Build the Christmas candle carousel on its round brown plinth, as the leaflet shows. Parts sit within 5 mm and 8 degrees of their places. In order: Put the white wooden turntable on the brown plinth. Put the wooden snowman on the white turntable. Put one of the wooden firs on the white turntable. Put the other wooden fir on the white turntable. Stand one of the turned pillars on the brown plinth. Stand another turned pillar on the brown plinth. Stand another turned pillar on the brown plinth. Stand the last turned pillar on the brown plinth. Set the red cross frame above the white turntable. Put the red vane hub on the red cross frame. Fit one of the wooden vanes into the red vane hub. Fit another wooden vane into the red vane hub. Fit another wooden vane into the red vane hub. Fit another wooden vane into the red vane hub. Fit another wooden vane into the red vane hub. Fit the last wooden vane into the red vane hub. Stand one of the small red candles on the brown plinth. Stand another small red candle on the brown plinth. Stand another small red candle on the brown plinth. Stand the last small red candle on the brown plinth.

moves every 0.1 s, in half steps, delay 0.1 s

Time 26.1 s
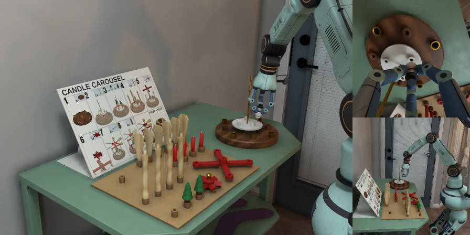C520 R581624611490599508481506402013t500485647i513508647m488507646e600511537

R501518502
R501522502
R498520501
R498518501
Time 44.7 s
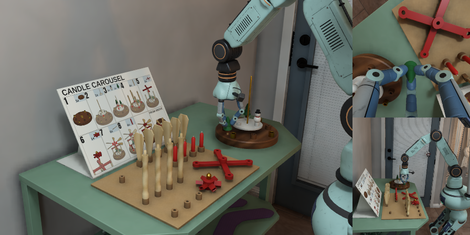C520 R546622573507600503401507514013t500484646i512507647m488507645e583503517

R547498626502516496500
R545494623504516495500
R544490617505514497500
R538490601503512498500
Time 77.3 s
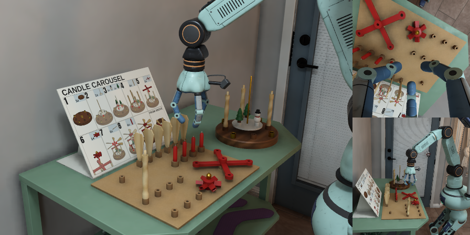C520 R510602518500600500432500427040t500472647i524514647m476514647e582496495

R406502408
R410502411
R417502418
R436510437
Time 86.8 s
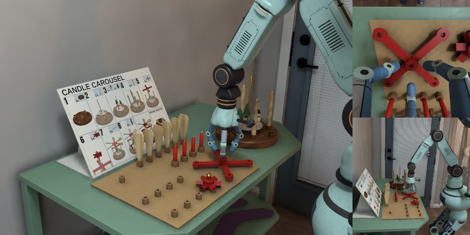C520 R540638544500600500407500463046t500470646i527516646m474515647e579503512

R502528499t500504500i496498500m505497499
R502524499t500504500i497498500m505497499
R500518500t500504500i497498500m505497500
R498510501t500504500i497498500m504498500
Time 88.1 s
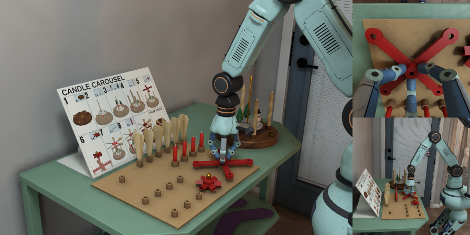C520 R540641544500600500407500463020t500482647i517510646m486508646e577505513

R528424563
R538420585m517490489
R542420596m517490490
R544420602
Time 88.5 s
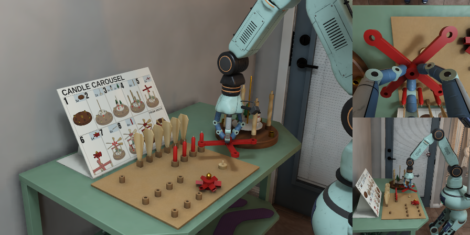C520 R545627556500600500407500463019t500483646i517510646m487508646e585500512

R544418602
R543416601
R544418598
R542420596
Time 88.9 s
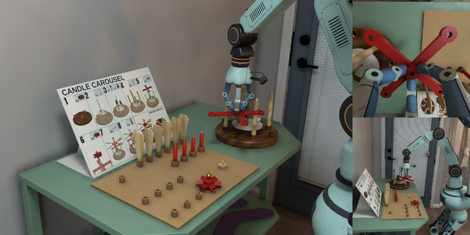C520 R556607580500600500407500463019t500483646i517510646m487508646e593499517

R542420599
R542422599
R542426599
R542436596
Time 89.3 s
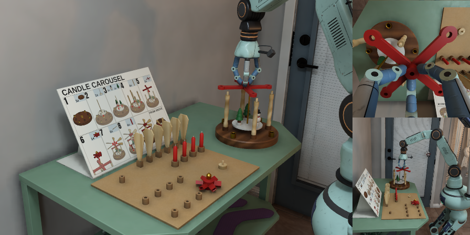C520 R564591599500600500407500463019t500483646i517510646m487508646e595502523

R540452588503500501500
R526488559
R510522527
R500524507
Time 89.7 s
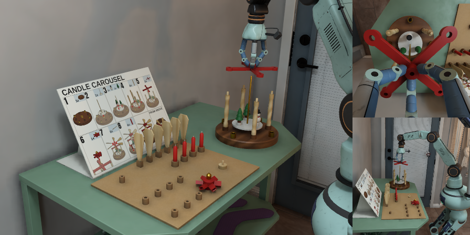C520 R571581617499600500407499463019t500483646i517510646m487508646e597509534

R500510500
hold
Rt500509496i487493493m511494494
R498502501
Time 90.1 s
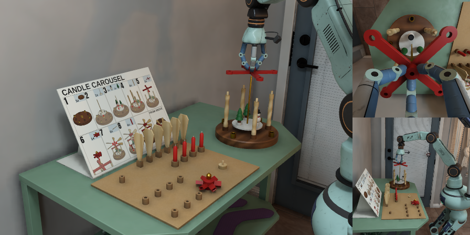C520 R572584618499600501407500463019t500483646i517510646m487508646e597510535

R498508501496504498500
R499516503492508495500
R498524504
R498532501
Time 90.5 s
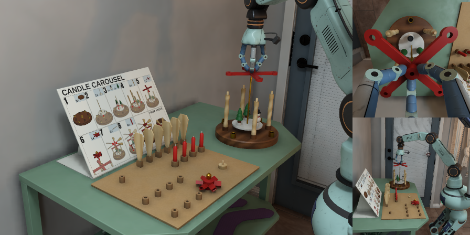C520 R572586618501600498406500466019t500483646i517510646m486508646e596512537

R501544497
R501552497
R500546500
R500534500
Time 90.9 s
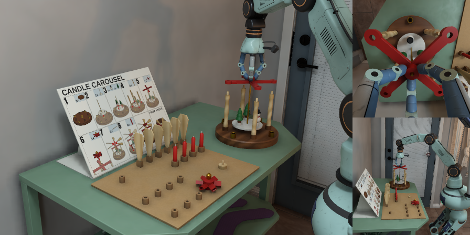C520 R571595618501600497406500466019t500483646i517510646m486508646e596514539

R500518500m512494494
R500504500
hold
hold
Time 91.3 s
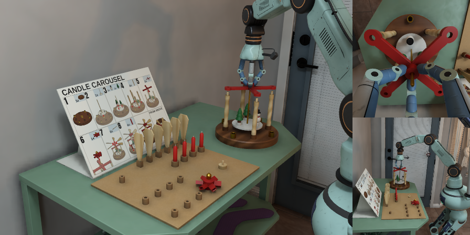C520 R571600618501600498406500466019t500483646i517510646m487508646e595515540

R500508500
R500516500501500502500
R500520500
R500518500
R500516500
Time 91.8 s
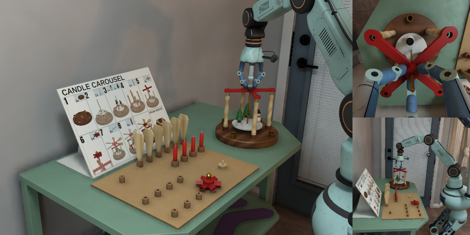C520 R571603618501600498406500466019t500483646i517510646m487508646e595515540

R500514500
R500508500
hold
Ri486493493
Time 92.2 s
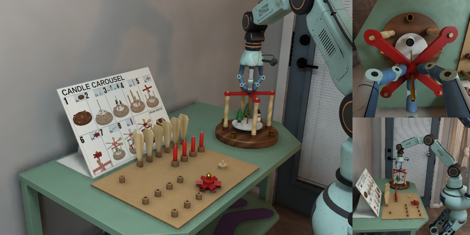C520 R571605618501600498406500466021t500482646i517510646m486509646e595516541

hold
Rt500507497i489494495m509496496
Rt500502499i496498499m503498499
R500500500t500499500i501500500m499500500
Rt500497500i503501500m497501500
Rt500495500i504502500m496502500
Rt500491500i508505500m490506500
Ri505503500m492505500
Rm494503500
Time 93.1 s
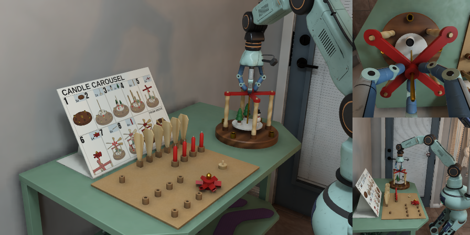C520 R571606618501600498406500466031t500477646i522512646m481511646e595516541

R500492500
R500474500
R500454500
R498430497
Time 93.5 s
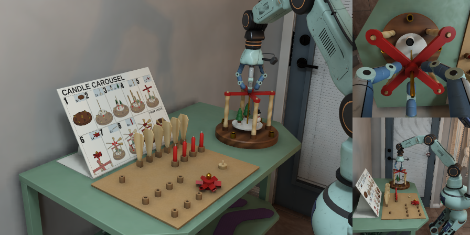C520 R571603618501600498406500466040t500472646i525514646m476514646e595515540

R490436478500498500500
R474484441500492500500
R458530408500488500500
R453548397500486500500
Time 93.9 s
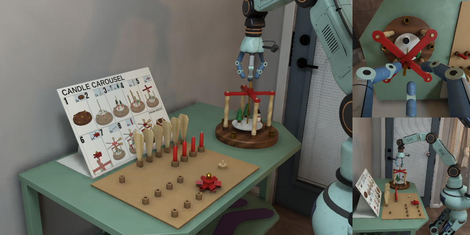C520 R569593612500600498407500464041t500472646i525514646m476514646e595509533

R453550393500486500500
R453546393500488500500
R453544393498488501500
R453542393498486501500
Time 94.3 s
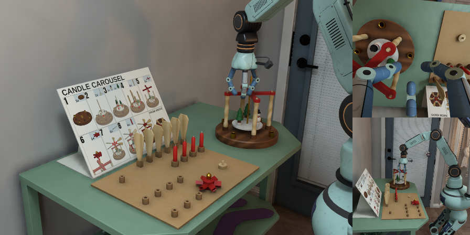C520 R559604589501600499411501455041t500472646i525514646m476514646e593501521

R452542391500486500500
R451540389500486500500
R452540391498486501500
R452538391498486501500
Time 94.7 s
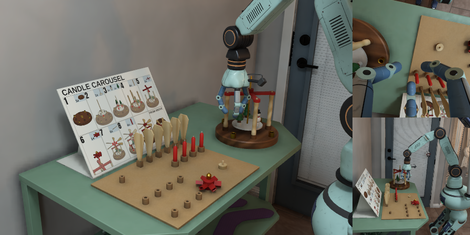C520 R549613565501600500416501445041t500472646i525514646m476514646e590498511

R452538391498486501500
R451538389499486503500
R451538389499486503500
R451538389498486501500
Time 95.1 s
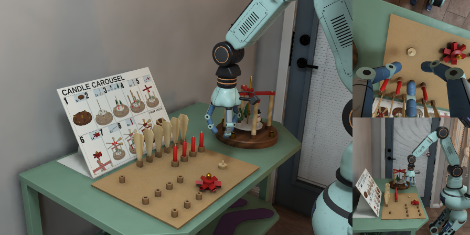C520 R537622538500600500423500436041t500472646i525514646m476514646e584497503

R454536394498486501500
R456536402498486501500
R465534423498490501500
R480534454
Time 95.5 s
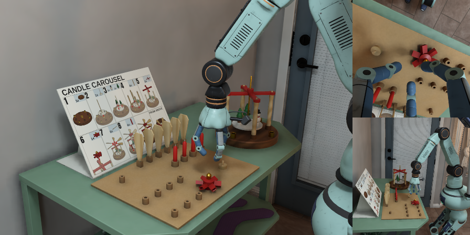C520 R529629518500600500429501429041t500472646i525514646m476514646e579499499

R491530482498498501500
R498518497
hold
hold
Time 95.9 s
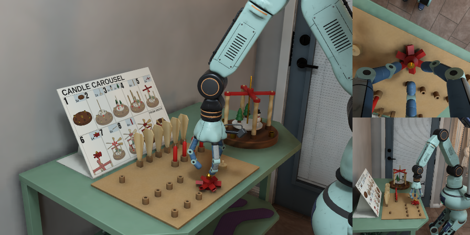C520 R526635512500600500431500427041t500472646i525514646m476514646e573501498

R502516499t500503500i497498500m503499500
R503530501t500504500i496498500m504498500
R503534501t500504500i496498500
R502526499t500504500i496498500m504498500
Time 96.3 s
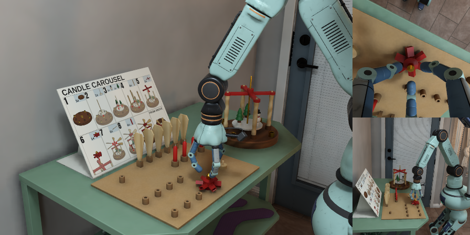C520 R526639512500600500431500427036t500474646i523513646m478513646e571503499

R500514500t500504500i496498500m504498500
R500504500t500504500i496498500m504498500
Rt500504500i496497500m504498500
Rt500504500i496497500m504497500
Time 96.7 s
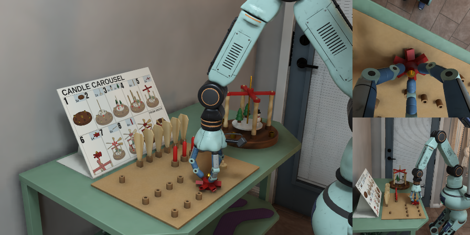C520 R526642512500600500431500427025t500480646i518510646m482510646e569505500

Rt500504500i496497500m504497500
Rt500504500i496498500m504497500
Rt500504500i496498500m504498500
Rt500504500i496498500m504498500
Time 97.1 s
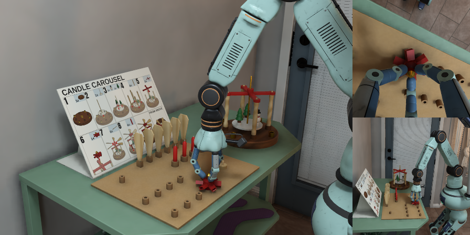C520 R526642512500600500431500427015t500484646i513507647m487507647e569505500

Rt500499500i499500500m501500500
Rt500504498i493496496m507496496
Rt500509495i487493492m512493492
Rt500513494i484491490m516491490
Rt500512494
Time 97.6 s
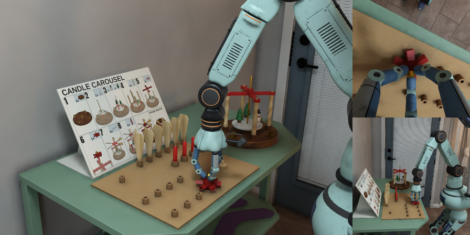C520 R526642512500600500431500427011t500486646i511506646m489506646e569505500

hold
hold
R500480504
R506458513502498499500
R521446544502496499500
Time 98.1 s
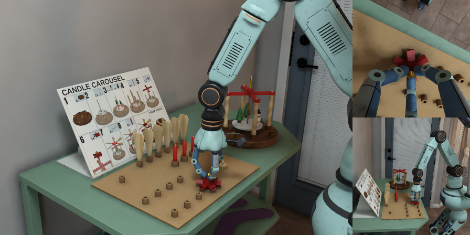C520 R526641512500600500431500427010t500486646i511506646m489506646e570504500

R535444577500496500500
R542442599500496500500
R547438610500494500500
R548436612500494500500
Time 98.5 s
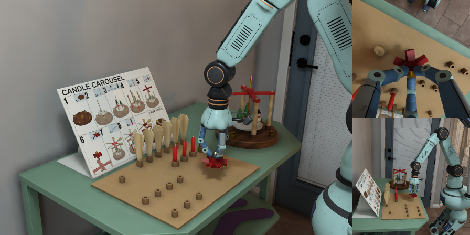C520 R532629527500600500433500425010t500486646i511506646m489506646e581498502

R548438609502494499500
R547438610502494499500
R547438610502494499500
R547436610502494499500
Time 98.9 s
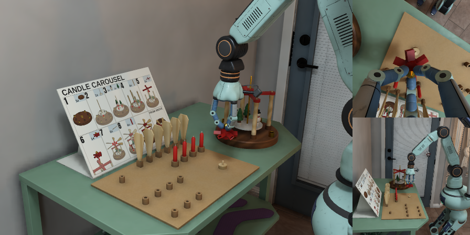C520 R543615551499600499437499422010t500486646i511506646m489506646e590496505

R546436609501494497500
R547438607501496497500i486491491m514490491
R547438607502496499500
R546436609502494499500
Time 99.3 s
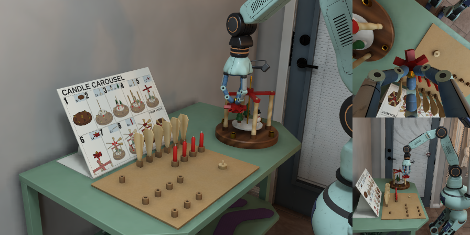C520 R553601574500600499440499420010t500486646i511506646m489506646e594496511

R547434610502494499500
R547436607502494499500
R546436606500494500500
R543438601500496500500
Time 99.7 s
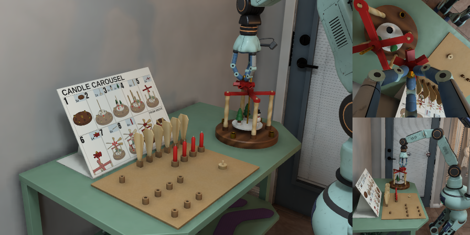C520 R564585601500600499444499417010t500486646i511506646m489506646e596503525

R538448590502496499500
R526482559502496499500
R511514529
R502518511
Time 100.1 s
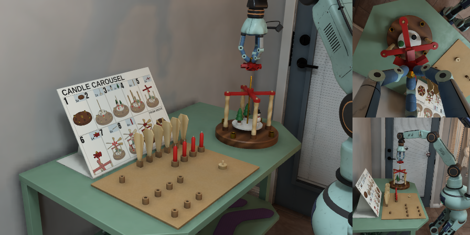C520 R571577616500600499447499415010t500486646i511506646m489506646e597509534

hold
R500502500
hold
R500502500
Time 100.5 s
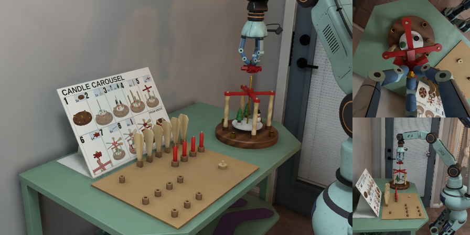C520 R571579618500600499447499415010t500486646i511506646m489506646e597510536

R502510499502498499500
R504520495504498500500
R504522495
R501520497
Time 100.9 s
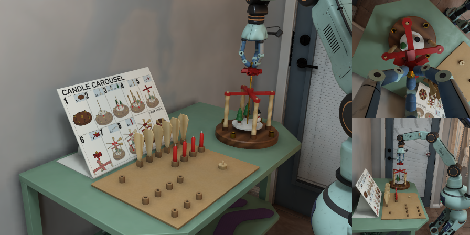C520 R572582617500600501448501415010t500486646i511506646m489506646e597509534

R500520500
R500520500
R500518500
R500516500
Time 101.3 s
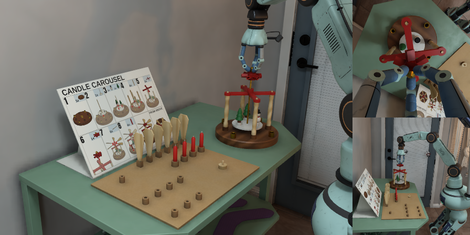C520 R572587617500600502447501415010t500486646i511506646m489506646e597509535

hold
R500502500
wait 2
Rt500506497i493495496m507495496
R500500500t500501500i499500500m501500500
Rt500498500i502501500m498501500
Rt500496500i503502500m497502500
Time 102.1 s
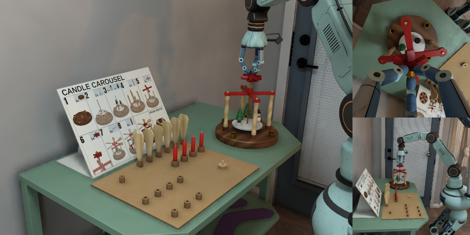C520 R572587617500600502447501415012t500485646i512507646m488507646e597510535

Rt500489500i510506500m490505500
Rt500485500i514508500m486508500
Rt500489500i511506500m489507500
hold
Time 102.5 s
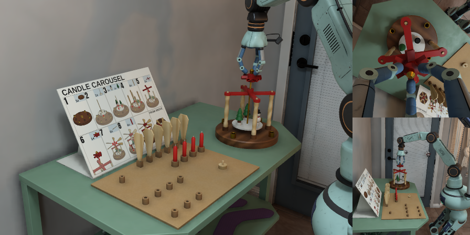C520 R572588617500600502447501415036t500473646i522513646m478512646e597510535

hold
R498486501
R498466501i501501501
R475470495502500503500
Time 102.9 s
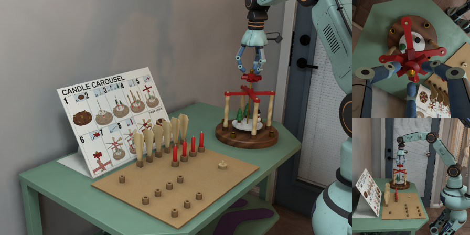C520 R571585617500600502447501415044t500470646i526514646m474515646e597509535

R442488487506502510500
R415516478511504514500
R401542468512504516500
R398558456512504519500
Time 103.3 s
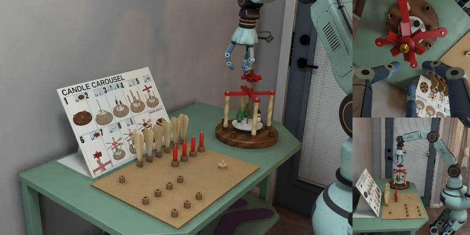C520 R555587613491599509446502416045t500470646i526515647m474515646e593507529

R402564446513506520500
R406566439513506520500
R411566436513504520500
R413568434513504520500
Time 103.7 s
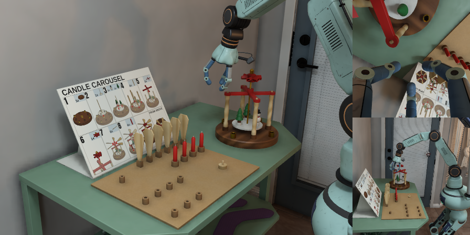C520 R534601600478596518442502418045t500470646i526515647m474515646e588504522

R416566435512506519500
R417564437512506519500
R422558445511504517500
R441552464506502513500
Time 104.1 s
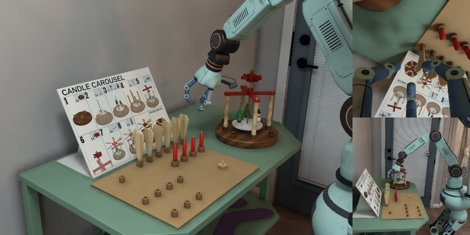C520 R518613589468591527439502421045t500470646i526515647m474515646e584504519

R466540488
R485526502501500502500
hold
hold
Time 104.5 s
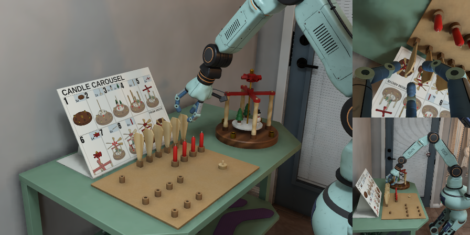C520 R511621586464589529438501421045t500470646i526515647m474515646e578508520

hold
R493510500503500501500t500501501i497498500m501499501
R485522502t500504501i495497500m503498501
R485528507502500499500t500505500m504498500
